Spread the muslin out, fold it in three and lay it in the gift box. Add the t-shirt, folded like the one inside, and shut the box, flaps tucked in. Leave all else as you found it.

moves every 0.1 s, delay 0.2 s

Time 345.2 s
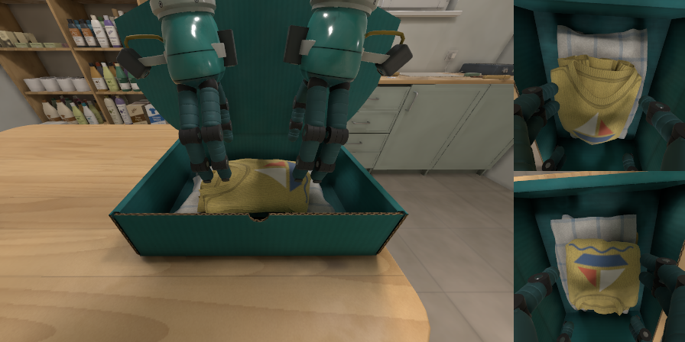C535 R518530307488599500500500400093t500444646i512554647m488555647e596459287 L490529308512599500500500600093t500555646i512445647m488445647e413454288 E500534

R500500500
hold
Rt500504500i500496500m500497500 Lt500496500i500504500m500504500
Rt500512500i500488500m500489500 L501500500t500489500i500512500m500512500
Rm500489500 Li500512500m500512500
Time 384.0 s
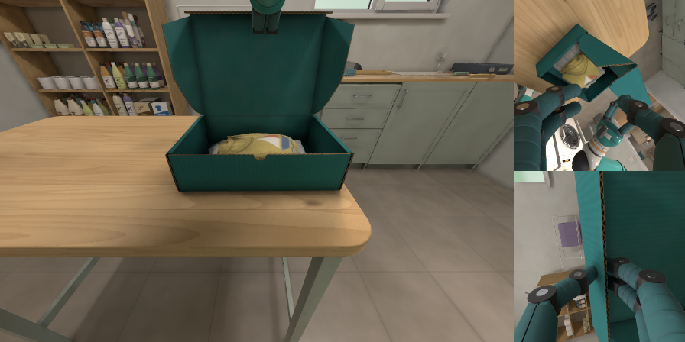C535 R505488358498527596500596473000t500491645i512505645m488506646e578452292 L449468351558581512551453572042t500530645i512471647m488471647e396448277 E500534

hold
hold
hold
R500503499t500508497i500491496m500493497
R500499497t500499500i500499500m500499500
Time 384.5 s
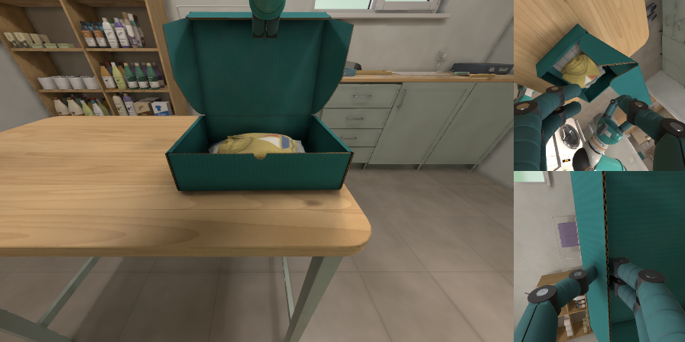C535 R505489359498526596500596474000t500490645i512506646m488506646e578453293 L449468351558581512551453572042t500530645i512471647m488471647e396448278 E500534

R500494496497500499500t500498500i500501500m500501500
R500489495495500499500t500497500i500503500m500503500
R500487494495500500500t500497500i500504500m500504500
R500487493495500500500t500494500i500510500m500510500
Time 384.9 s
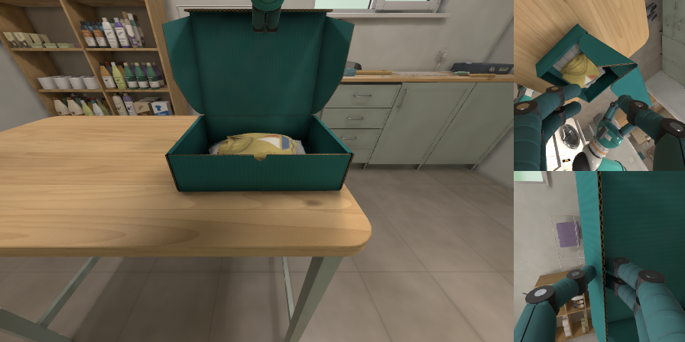C535 R505486357498529596501596471002t500487646i512506647m488506647e578451292 L449468351558581512551453573042t500530645i512471647m488471647e396448277 E500534

R500487492494500500500t500484499i500517500m500517500
R500488491494500500500t500479499i500519500m500518500e502485496
R501489490494500500500t500484499i500514500m500514500
R501489489495500500500t500496500
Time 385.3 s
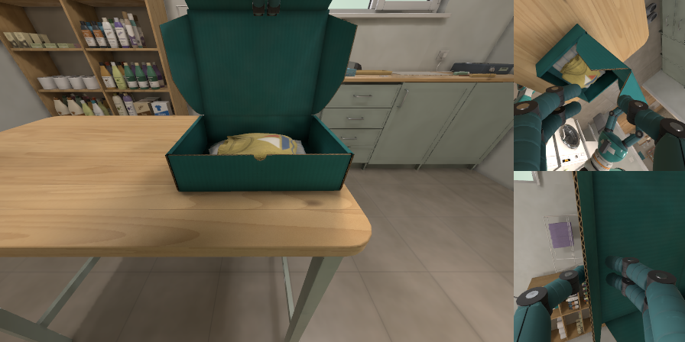C535 R505481354498536593501593464025t500476646i512518647m488518647e579447291 L449468351558581512551453572042t500530645i512471647m488471647e396448277 E500534

R501490488496500500500t500503500
R501491488496500500500
R502491488495500500500
R502491488495500500500
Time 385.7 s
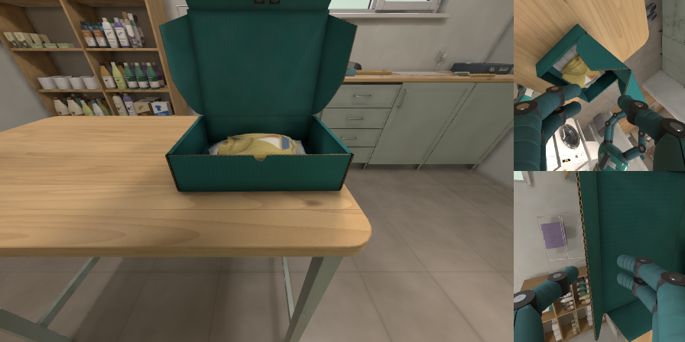C535 R506476349498542590501591458044t500468645i512529647m488529647e580441289 L449468351558581512551453572042t500530645i512471647m488471647e396448277 E500534

R503491488495500500500
R504491489494500499500
R505491489494500500500
R505492489494500500500
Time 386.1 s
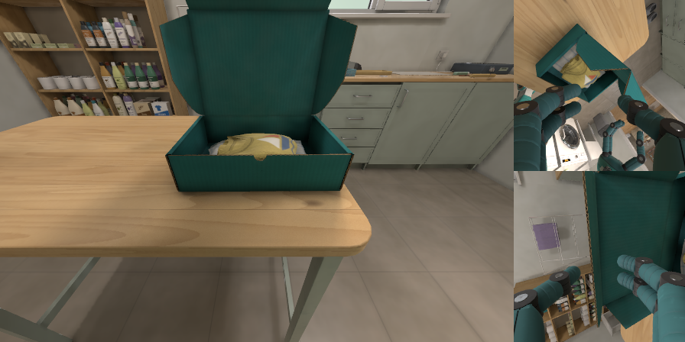C535 R507472344498549587501587451043t500469645i512529647m488529647e582438288 L449468351558581512551453572042t500530645i512471647m488471647e396448277 E500534

R504494492496500500500
R503496495497500500500
hold
hold
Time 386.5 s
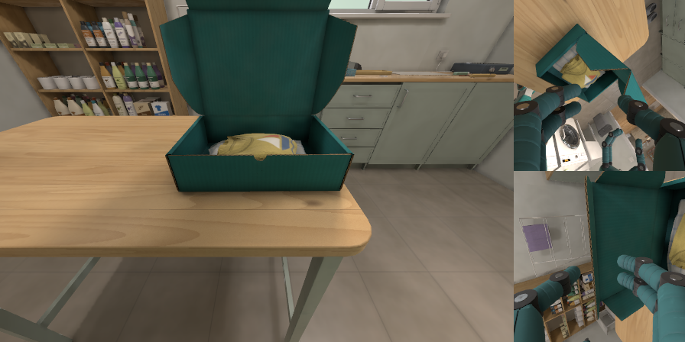C535 R509469340498555583501583445043t500469645i512529647m488529647e584435286 L449468351558581512551453572042t500530645i512471647m488471647e396448277 E500534

hold
hold
R509498500497498500500t500502500i500499500m500498500 Lt500499500i500501500m500501500
R519496501494496500500t500503500i500497500m500497500e523496490 L500500501t500496499i500504499m500504499
R529495501491494501500t500502500i500499500m500499500e535497484 L501500502t500499500i500501500m500501500
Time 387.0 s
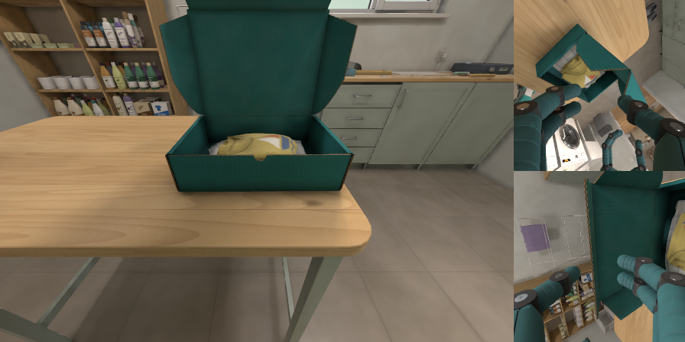C535 R509469339498556583501583444043t500469645i512529647m488529647e585435286 L449468351558581512551453573042t500530645i512471647m488471647e396448277 E500534

R536495501489492501500t500504499i500496499m500496499e541501480 L501502502m500501500
R539496502488489501500t500500501i500501500m500501500e543503476 L500502503
R538498503488488501500t500499500i500501500m500501500 L499503504
R537498504489487502500 L499503504
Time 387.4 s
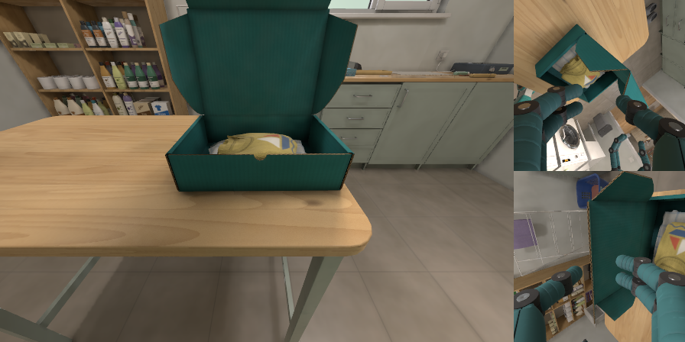C535 R520466339491566575506575435038t500472645i512527646m488527647e598434280 L449468352558581512551453572039t500528645i512473647m488473647e397448278 E500534

R534499504489485502500 L500504504
R531501506490484503500 L501504504501499500500
R528502509492484503500 L501504505502499500500
R527505513493484503500 L500505505503498500500
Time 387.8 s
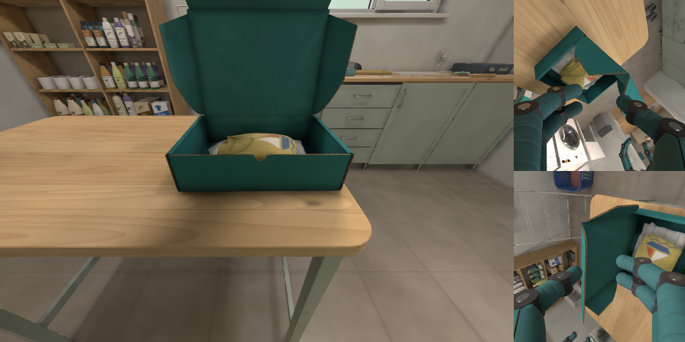C535 R536466341476577559518564425039t500471645i512527646m488527646e613437270 L449470353558581512551453573039t500529645i512472647m488473647e398449279 E500534

R525506516494484504500 L500506505503497500500
R524508520495483504500 L500506505503497500500
R523510522496483504500 L501508505504498500500
R520513526497484505500 L501510507504498500500
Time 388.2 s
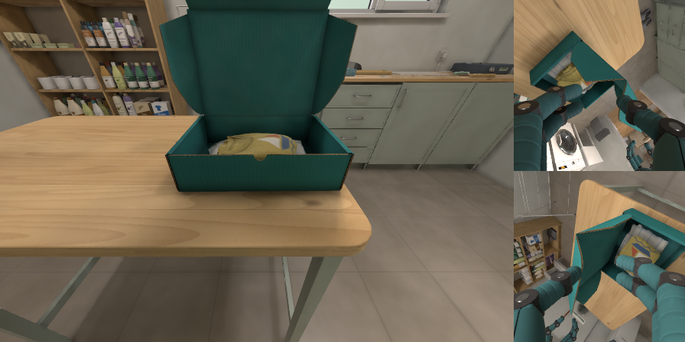C535 R548468346459581543532557424039t500471645i512528646m488528646e619442267 L449472356557580516549451572039t500529645i512472647m488473647e397450278 E500534

R516515529497486505500 L502512510504497500500
R507520529497490503500 L505516513
R497524527498495501500 L507520514
R489526525498498500500 L511521515
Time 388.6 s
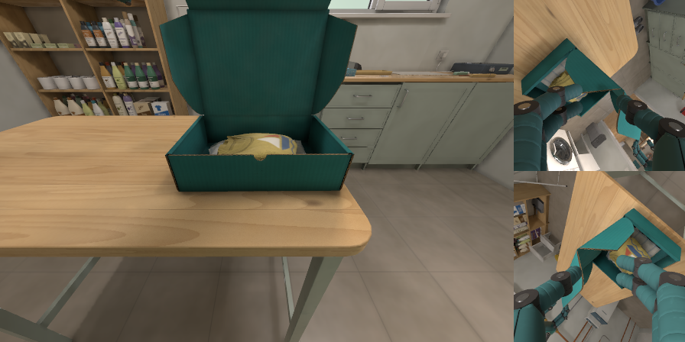C535 R556473356445579527545555430039t500471645i512528646m488528646e613449274 L450476359556579523546447571039t500529645i512472647m488473647e395452278 E500534

R485525521499499499500 L513520514
R487519514 L510515511
R491512508 L506510507
R496505504
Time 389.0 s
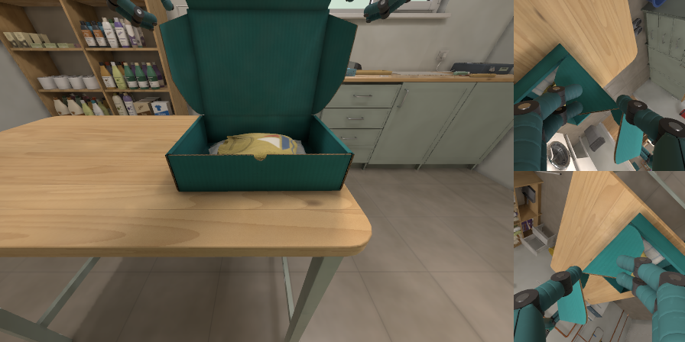C535 R552484367443579521549553431039t500471645i512528646m488528646e602454283 L455484365556579524546446571039t500529645i512472647m488473647e401456282 E500534

hold
R500500500 L500500500
hold
hold
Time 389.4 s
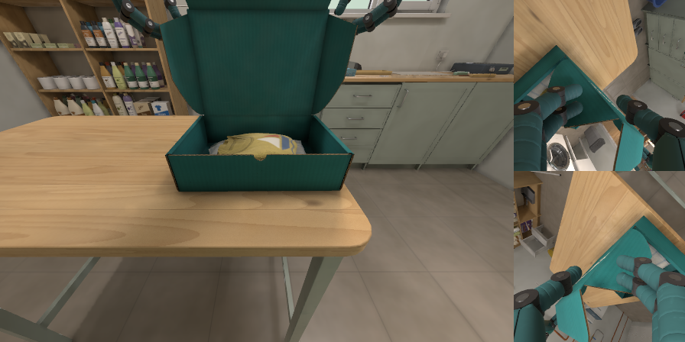C535 R550487369444580522549553431039t500471645i512528646m488528646e599455285 L456487367556579524546446571039t500529645i512472647m488473647e403457283 E500534

R498502500499500500500 L502501500
R496505500498499500500 L504503500499501500500
R494507501497499500500 L507505500497501500500
R492508501497499500500 L509505500497501500500
R490508500497498500500 L511505500497502501500
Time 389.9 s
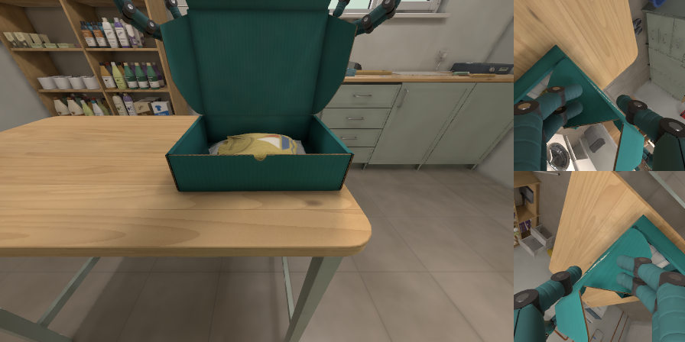C535 R550488369444580521549553431039t500471645i512528646m488528646e598455286 L457487367556579524546446571039t500529645i512472647m488473647e403458284 E500534

R489507499497498500500 L511505499497502500500
R490505498498498500500 L512504498498502500500
R490504496498499500500 L511503496498501500500
R489502494498499500500 L512502494498501500500
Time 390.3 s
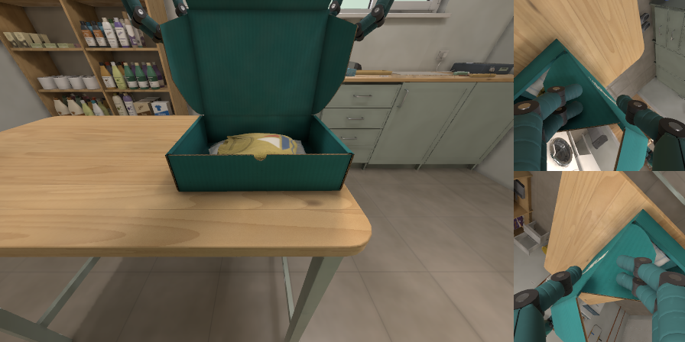C535 R545491369443581515551549429039t500471645i512528646m488528646e594456288 L461490367557580518548450572039t500529645i512472647m488473647e408458286 E500534

R489502493499498500500m500499500 L512502493498502500500
R491502492500498500500 L510502492500502500500
R494503490501499501500 L507503490
R496503489503499501500 L504504489502501499500
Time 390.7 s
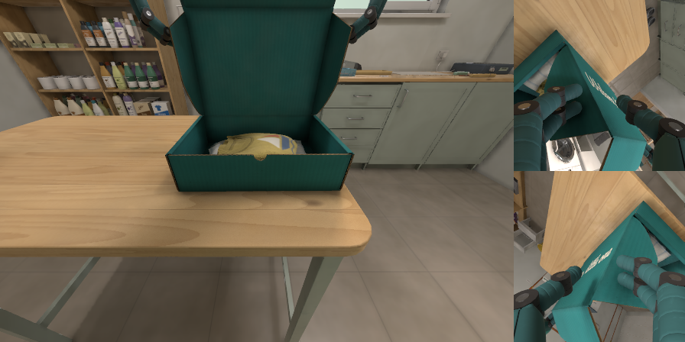C535 R541493366443581512553547430040t500471645i512528646m488529647e593457288 L466491364557581514550453573040t500529645i512472647m488472647e409458287 E500534

R498504488504500501500m500497500 L503504488504501499500
R499505487504500501500 L502505487504500499500m500502500
R499505487503500501500m500497500 L502505487504500499500
R499505488503500501500m500497500 L502505487503500499500
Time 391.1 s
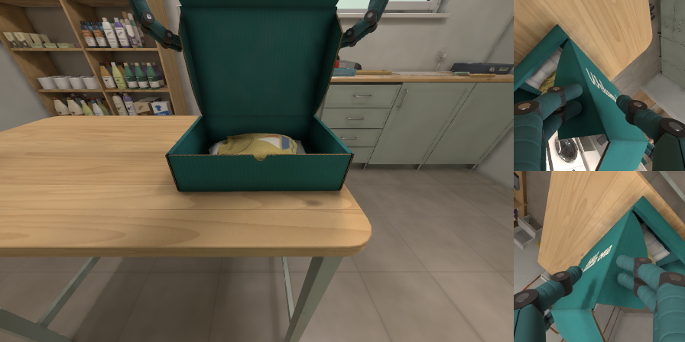C535 R540494362442580514554550432040t500471645i512528646m488529646e600459285 L467492360557581516551450570040t500529645i512472647m488472647e404460284 E500534

R499505489503500501500 L502505488503500499500
R499504491503500500500e512499492 L501504491m500502500e489499492
R500503494e507498494 L500503494502500500500m500502500
R500502497e503500497 Lt500499500
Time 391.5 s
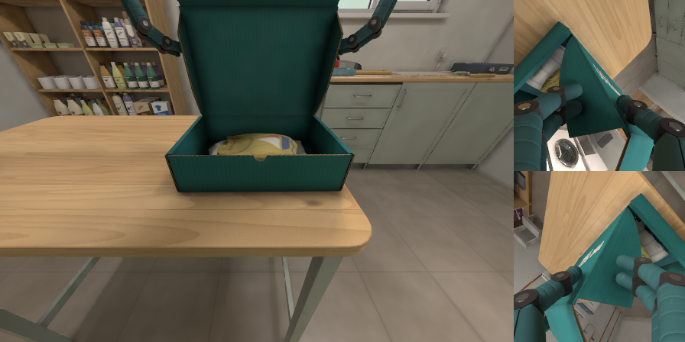C535 R540496357441579518553554435039t500471645i512528646m488527647e607460281 L468494355558579520550446567040t500529645i512472647m488472647e397461279 E500534

R500501500500500501500e501500499
Rm500499500
L501501500
Lt500498500m500502500
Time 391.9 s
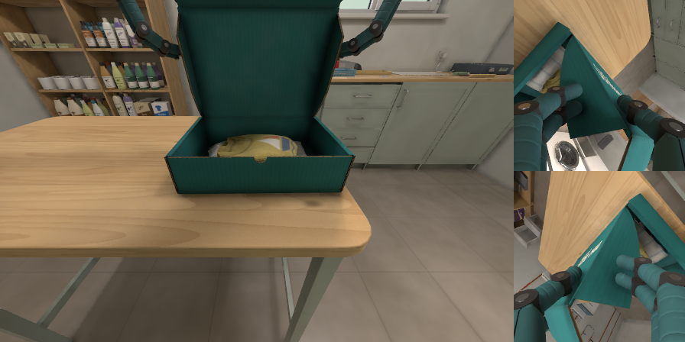C535 R540497355441579519553555436039t500471645i512528646m488526647e609460279 L468495353558579522550445566040t500530646i512472647m488472647e395461278 E500534

R499500499m500499500
R499501497501500500500 L501502497
R500503494502500500500m500499500 L501504493501500500500
R500505490503500500500m500499500 L501506490503501500500
R500507488503500501500m500499500 L500507488504501499500
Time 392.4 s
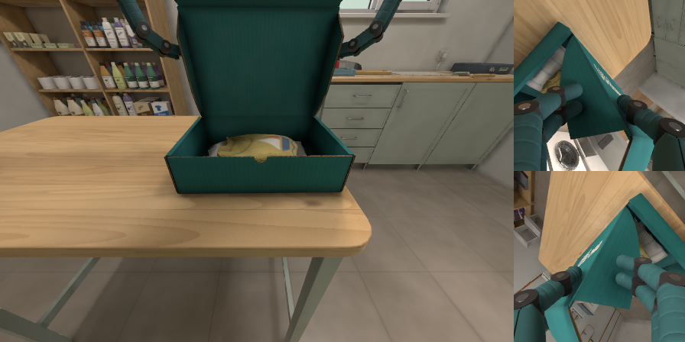C535 R539497355441579519553555436039t500471645i512528646m488527647e610460279 L468495353558579522550445566040t500529646i512472647m488472647e394461278 E500534

R500508488503500501500m500500499 L500508487504500499500t500498500
R500508488504500500500m500501500 L501509487503500500500t500498499
R500509489504500500500 L501509488503500500500t500497499
R500510489504499501500 L500510489504500499500m500501499
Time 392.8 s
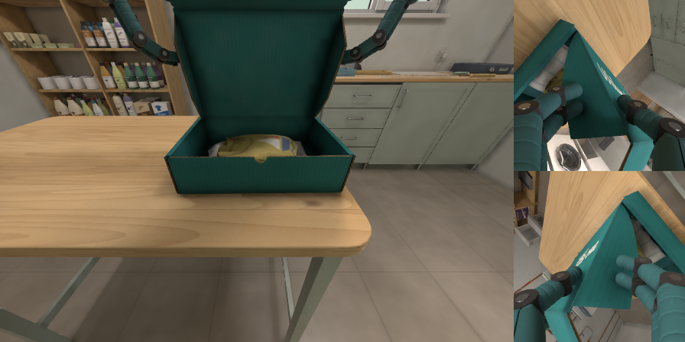C535 R540500350441577522553558439039t500471645i512528646m488527647e615461275 L468498348558577525551441563039t500529646i512472647m488473647e389462274 E500534

R500510490504499501500m500499500 L500511489504501499500
R500510490504500501500 L500511489504501500500
R500511491504500501500 L501511490504500500500
R500511491504499500500 L501511491504500500500m500501500
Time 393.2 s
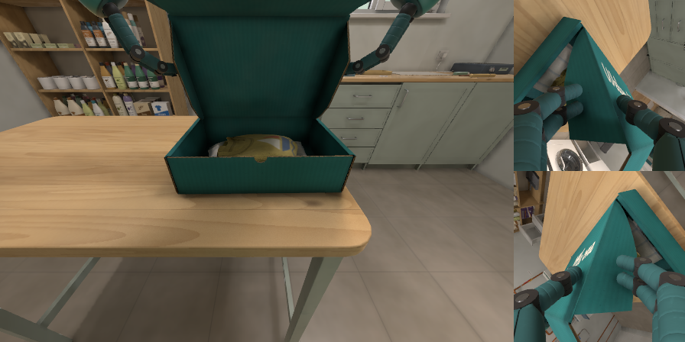C535 R540503345440575527553562443040t500471645i512528646m488528647e620462270 L468502343559575529550437559039t500529645i512472647m488473646e385464269 E500534

R500508493503500500500m500498500 L501509493
R500505496502500500500 L500506496502500500500
Lm500500501
R500501500 L500502500
